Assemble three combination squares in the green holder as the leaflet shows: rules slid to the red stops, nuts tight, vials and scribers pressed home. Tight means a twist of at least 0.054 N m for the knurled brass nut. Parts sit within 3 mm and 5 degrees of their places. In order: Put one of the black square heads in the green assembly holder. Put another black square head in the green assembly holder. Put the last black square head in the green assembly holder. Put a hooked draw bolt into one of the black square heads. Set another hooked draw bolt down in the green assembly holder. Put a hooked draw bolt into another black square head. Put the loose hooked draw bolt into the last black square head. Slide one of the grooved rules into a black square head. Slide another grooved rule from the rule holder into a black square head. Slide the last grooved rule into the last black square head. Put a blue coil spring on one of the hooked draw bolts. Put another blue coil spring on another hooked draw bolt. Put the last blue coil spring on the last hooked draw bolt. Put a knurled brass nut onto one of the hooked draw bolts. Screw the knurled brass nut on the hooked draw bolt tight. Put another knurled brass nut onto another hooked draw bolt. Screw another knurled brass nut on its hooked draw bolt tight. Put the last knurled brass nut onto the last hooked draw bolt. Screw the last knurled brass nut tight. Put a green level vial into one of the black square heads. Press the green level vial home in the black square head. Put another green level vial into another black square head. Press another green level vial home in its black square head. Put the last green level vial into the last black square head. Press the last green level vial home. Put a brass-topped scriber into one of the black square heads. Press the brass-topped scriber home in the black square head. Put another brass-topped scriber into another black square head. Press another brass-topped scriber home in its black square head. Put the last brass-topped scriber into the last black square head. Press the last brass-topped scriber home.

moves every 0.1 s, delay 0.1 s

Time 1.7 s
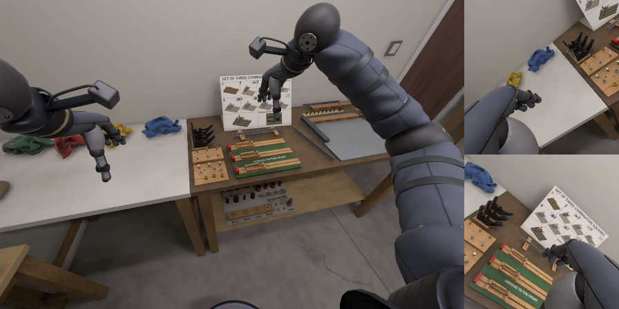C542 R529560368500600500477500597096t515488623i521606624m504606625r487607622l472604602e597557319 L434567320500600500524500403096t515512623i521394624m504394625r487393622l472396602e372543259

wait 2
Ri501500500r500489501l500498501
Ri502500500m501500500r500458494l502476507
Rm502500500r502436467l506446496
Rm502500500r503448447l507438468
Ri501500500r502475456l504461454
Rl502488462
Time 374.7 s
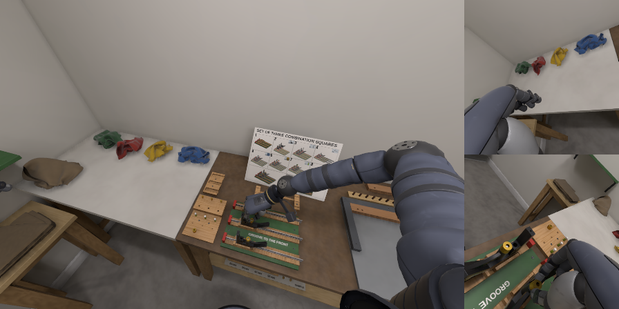C542 R521668334494600500400494498002t514534624i517558626m507544564r490541557l478541552e600566316 L392569287500600500524500403096t515512623i521394624m504394625r487393622l472396602e366556198

R498499501501539500500e490490507
R500501501501538499500t505516495i500488495r500502499e499508500
R499501500501543499500e508527493
R499500500501549499500e506542490
R500501500500552499500
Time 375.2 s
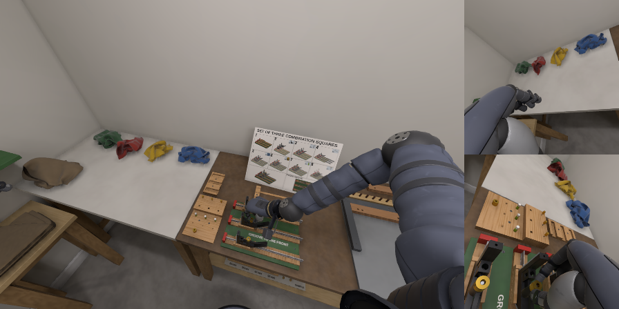C542 R521668334495600505429492570003t513533625i516558625m507545563r490543556l478542551e598565318 L392569287500600500523500403096t515512623i521394624m504394625r487393622l472396602e366556198

R499501500500553500500t506517495i502488496e476536505
R497500500501553500500
R497500500501554499500e461535507
R498501500500554499500
R497500500500553500500e462532500
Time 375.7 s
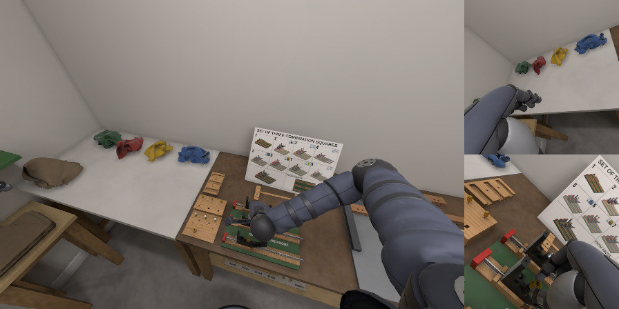C542 R523668334501600507521493597003t516534625i516559625m507545563r490543556l478542551e587585319 L392569287500600500524500403096t515512623i521394624m504394625r487393622l472396602e366556198

R497500500500553500500t502515495i502486495
R498501500500551499500e469526495
R498501500500534499500
R498500500500513500500
hold
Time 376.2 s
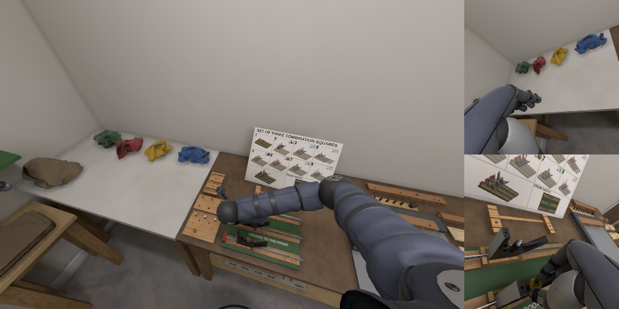C542 R522668334507600503589492545002t516535625i516559626m507545563r490543556l478542551e572599317 L392569287500600500524500403096t515512623i521394624m504394625r487393622l472396602e366556198

hold
hold
hold
R499500501
hold
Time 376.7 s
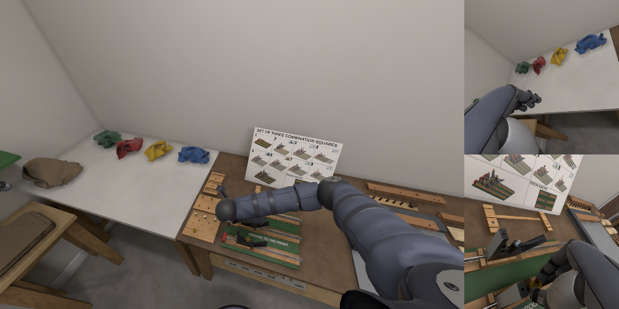C542 R522668334507600503590493544002t515535624i516559626m507545563r490543556l478542551e571599317 L392569287500600500523500403096t515512623i521394624m504394625r487393622l472396602e366556198

R500500501
hold
hold
Rt502512496i502488496
Rt501504499i501496499
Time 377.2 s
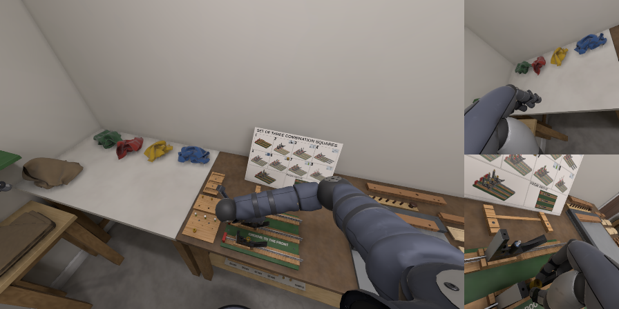C542 R522668334507600503590493544002t515535624i516559626m507545563r490543556l478542551e571599317 L392569287500600500524500403096t515512623i521394624m504394625r487393622l472396602e366556198

Rt500499500i500501500
Rt500498500i499502500
Rt500497500i499503500
Rt501496500i500504500
Rm500500503r500499502l500500502
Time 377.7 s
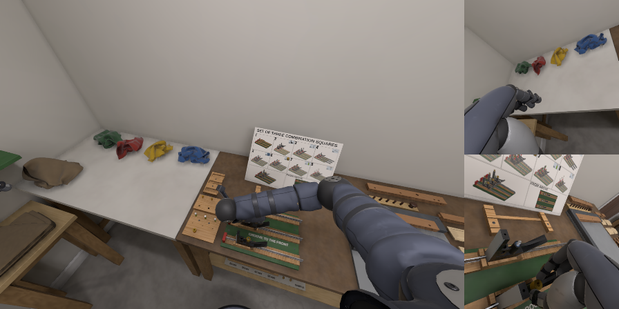C542 R522668334507600503590493544007t515532625i515562626m507545563r490543556l478542551e571599317 L392569287500600500524500403096t515512623i521394624m504394625r487393622l472396602e366556198

Rt500497500m500499507r500498506l501498505
Rt500499500m500499504r500498505l501497506
Rm500499506r500497505l500499503
R500500500500498500500m499499505r500498503l500500502
R500499500500480500500r500499503l500500502
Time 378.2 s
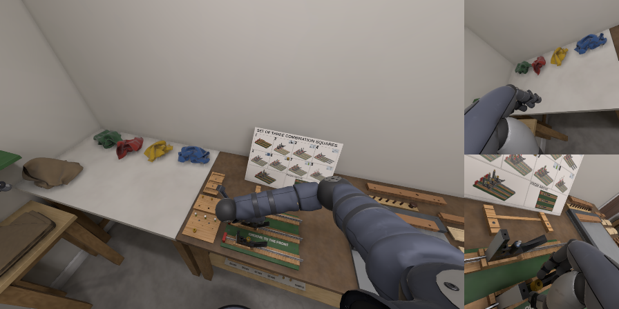C542 R522668334507600503589493544011t515529625i516565626m507544570r490540562l478540556e571599317 L392569287500600500524500403096t515512623i521394624m504394625r487393622l472396602e366556198

R500498500500459500500e521479506
R501498500500449500500m500501502r500500502
R502498500500447500500r500501502l500500501e533468504
R501498500500446500500
R500498500499446500500e538466496
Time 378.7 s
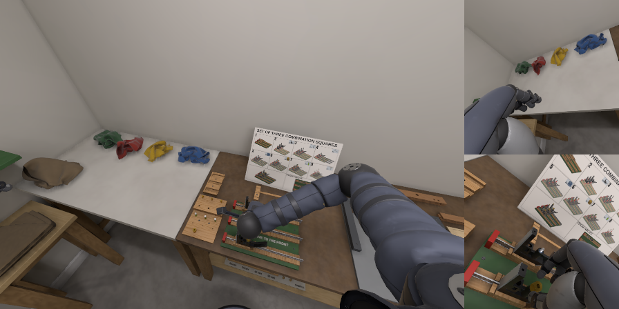C542 R522668335503600507530492595011t515529625i516565626m506544574r490540565l478540558e582588319 L392569287500600500523500403096t515512623i521394624m504394625r487393622l472396602e366556198

R500498499499447500500
R500497500500447501500l501499501
R500498500500446501500
R501498501499446501500e517467495
R500499501499446501500
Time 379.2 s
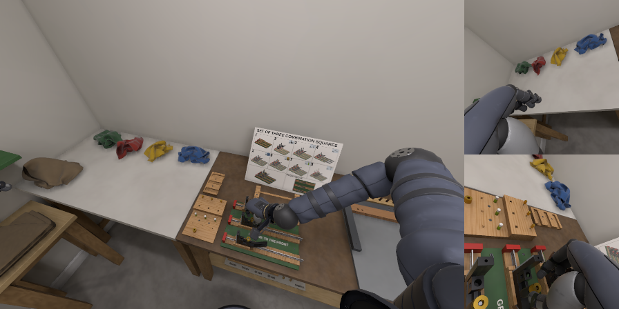C542 R521667334497600506435493576011t515529625i516565626m506544574r490540566l479539560e601572315 L392569287500600500523500403096t515512623i521394624m504394625r487393622l472396602e366556198

R500499502499447501500
R499500502499447500500
R499500502500447500500i499500500
R498501502499447500500e475505513
R499501501499446500500e478520510
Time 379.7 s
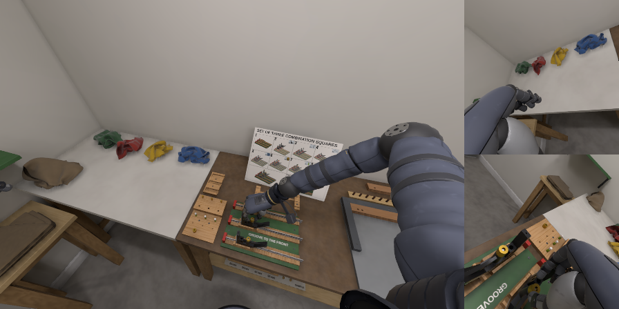C542 R521667334493600500401493485011t515529625i515565626m506544574r490540566l479539560e595559320 L392569287500600500524500403096t515512623i521394624m504394625r487393622l472396602e366556197

R502503501499446499500e477528508
R501503501499447499500
R499502501499447499500e459519512
R497501500499447500500
R498501499499447500500
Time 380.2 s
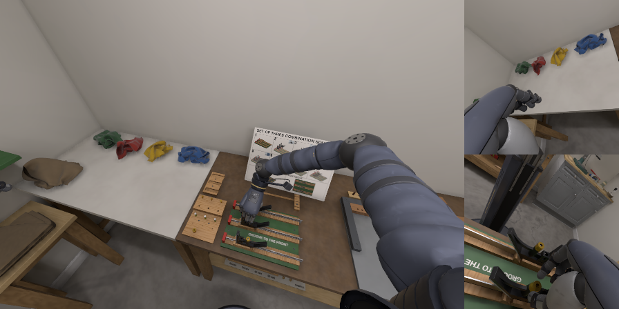C542 R522668334498600494461494408011t515528625i515565626m506544574r490540566l479539560e579570326 L392569287500600500524500403096t515512623i521394624m504394625r487393622l472396602e366556197

R498501499500449500500
R498501500500467499500
R499500500500488499500
R500500500500498500500
hold
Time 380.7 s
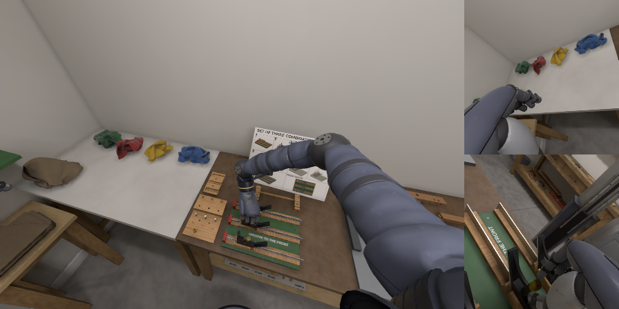C542 R522668334502600494519493402011t515528625i515565626m506544574r490540566l479539560e562572329 L392569287500600500523500403096t515512623i521394624m504394625r487393622l472396602e366556198

Rt500505500i501495500
R499500499t500506500i501494500
Rt500506500i501493500
hold
Rt500506498i501494498m500500499l500500499
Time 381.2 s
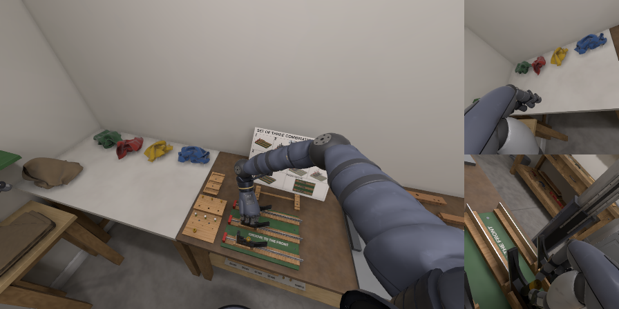C542 R522668334502600494519493402005t515532625i516560626m506544574r490540566l479539560e562572329 L392569287500600500523500403096t515512623i521394624m504394625r487393622l472396602e366556198

Rt501512496i502489496m500500497r500500497l500500498
R500500500500503500500t501516494i502485494l500500497
R500500500500520500500m500500497r500500497
R500500499500541500500t501516495i502485495m500500497r500500497l501501497
R501500500500552500500t501511497i502490497m500500497r500500497
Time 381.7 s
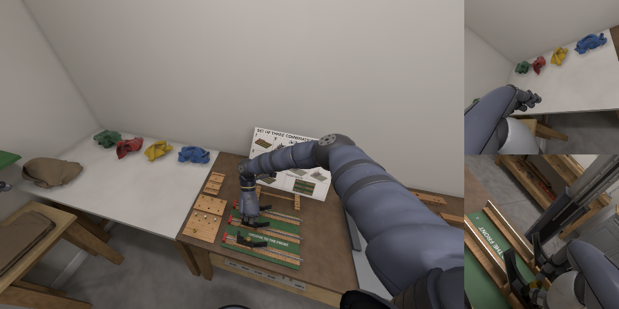C542 R522668334501600493498493400003t516534624i516558626m506544571r490540563l479539557e565572329 L392569287500600500524500403096t515512623i521394624m504394625r487393622l472396602e366556197

R501500500501554501500t500507498i501493498m500500497r500500497l501501498
R500500500501553501500t500508498m500500497r500500497l500500498
R500499499500553501500t500510497i501491497m500500497l500500498e545492483
R499500499500554501500t501512497i502489497m500500497r500501498l500500498
R499500500501554500500t501514496i502488496m500500497r499501498l500501498
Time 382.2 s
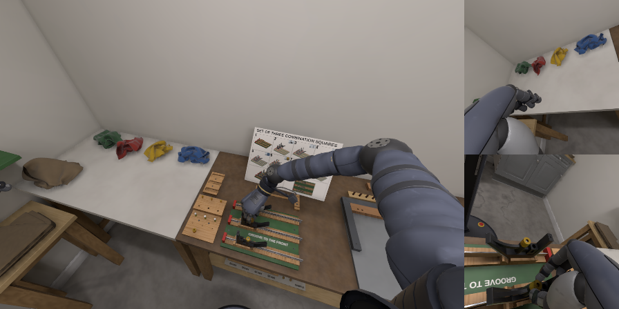C542 R521668334495600496415494448004t515533625i516558626m506545567r491540559l479540553e590570322 L392569287500600500524500403096t515512623i521394624m504394625r487393622l472396602e366556198

R499499500501552500500t502515495i502487495m500500497
R498500499501551501500t502517495i502486495r499501498
R497499500501552502500l500501499e491482507
R498499501501553501500i502487495r500501499e497500502
R500500501500554499500r500502499e507525493
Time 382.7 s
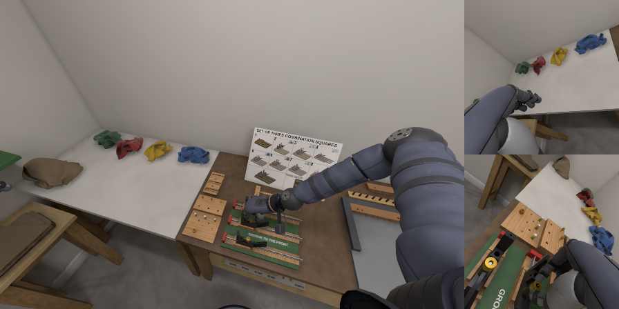C542 R521668334493600503410492543004t515532625i516557625m506545563r490541556l478541551e597561319 L392569287500600500524500403096t515512623i521394624m504394625r487393622l472396602e366556198

R501501500500553499500e507541489
R501501500501553499500
R499500501501554499500
R498500500500554499500e466536508
R497501500500553499500
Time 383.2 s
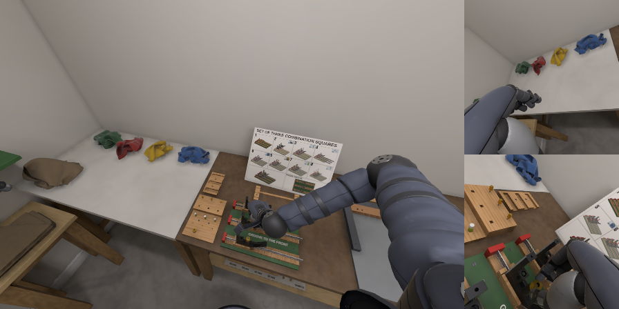C542 R522669335499600507489493599003t515534625i516558626m506545563r490543556l478542551e595578317 L392569287500600500524500403096t515512623i521394624m504394625r487393622l472396602e366556198

R497501501501553499500e460534504
R498500500501554500500
R498500501501554500500e464530497
R498501501500552500500
R498501500500536499500
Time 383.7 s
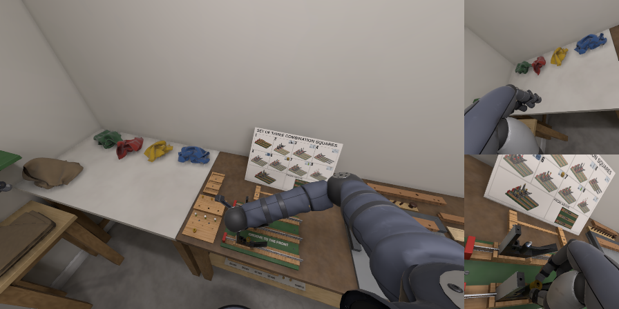C542 R522668334505600505578493562003t515534625i516558626m506545563r490543556l478542551e577596318 L392569287500600500524500403096t515512623i521394624m504394625r487393622l472396602e366556198

hold
R499500500500502500500t503514496i502487496
Rt503509497i501492497m500501499
Rt502506498i501494498
R500500501500500500500t500503499i500497499m500499500
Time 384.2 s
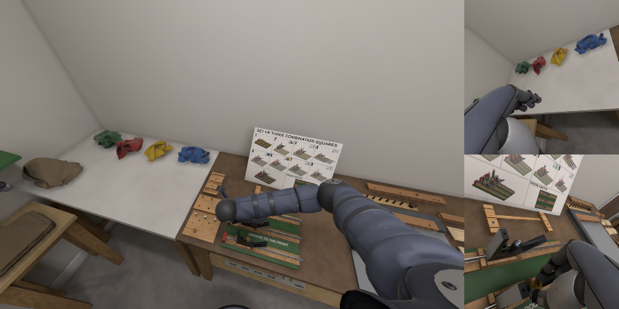C542 R522669334507600503590492544003t516534625i516559626m506545563r490543556l478542551e571601316 L392569287500600500523500403096t515512623i521394624m504394625r487393622l472396602e366556198

Rt499500500i500499500m500499501
Rt499499500i500501500
Rt500497500i500503500
R500500500t500496500i499504500
Rt500496500i499505500m500499503r500498504l500499503
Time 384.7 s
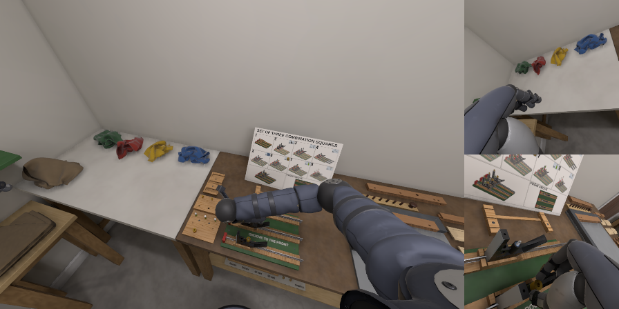C542 R522669334507600503590492544007t515531625i516561626m506544564r490543556l478542551e572601316 L392569287500600500524500403096t515512623i521394624m504394625r487393622l472396602e366556198

Rt500498500i499503500m500497504r500499504
Rm500499507r500498507l501498506
Rm500500504l500499504
R500500500500499500500m500500504r500500504l500500503
R500500500500482500500m500500502r500500502l500500502e508489505
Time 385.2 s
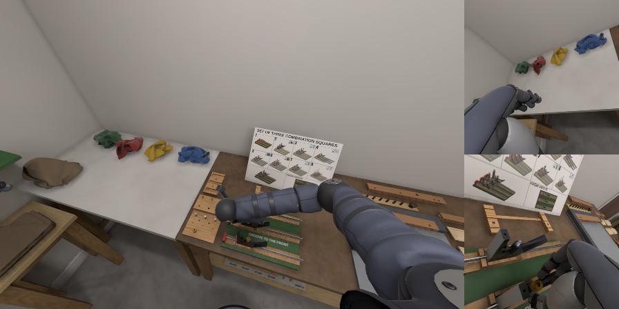C542 R522669334507600503590492544011t514528625i515566626m507543570r490541563l478540557e572601316 L392569287500600500524500403096t515512623i521394624m504394625r487393622l472396602e366556197

R500499500500460500500m500500502r500500502
R501498500500449500500m500500502e528472507
R501497499499447500500m500500502l501500501
R501497500499447500500m500501502r500499501e537468500
R501498500500447500500
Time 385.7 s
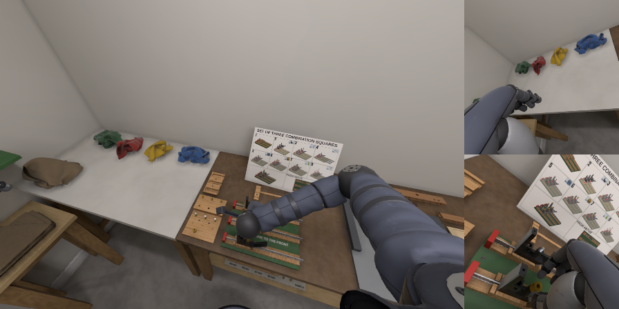C542 R522668335503600507532493595011t514528625i515565626m507542573r490541565l479540559e582589319 L392569287500600500523500403096t515512623i521394624m504394625r487393622l472396602e366556198

R500498500500446501500l500499501e540466491
R500498500499446501500e541470485
R500499500499447501500e531470488
R501501500500447501500
R500501501500446501500
